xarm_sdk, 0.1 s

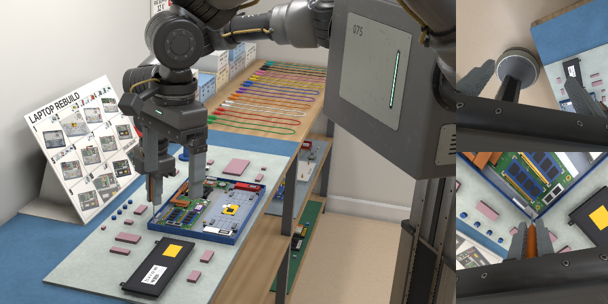R 451 -377 87, 0 -1 -100, -38 92 0, 14. L 530 124 371, 0 0 -100, 34 -94 0, 110. Base. Camera 742 981 766, -31 -88 -37, -95 31 4
right.set_servo_cartesian([451.1, -377.0, 87.5, -179.7, -0.4, -157.6])
right.set_gripper_position(105)
left.set_servo_cartesian([530.3, 123.9, 371.0, -179.8, 0.0, 20.0])
left.set_gripper_position(850)
base.move(0.0, 0.0, 0.0)

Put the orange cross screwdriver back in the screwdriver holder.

right.set_servo_cartesian([452.0, -378.3, 103.2, -179.8, -0.4, -157.6])
right.set_gripper_position(1)
left.set_servo_cartesian([530.8, 123.2, 370.6, -179.7, 0.0, 20.0])
base.move(0.0, -0.1, 0.0)
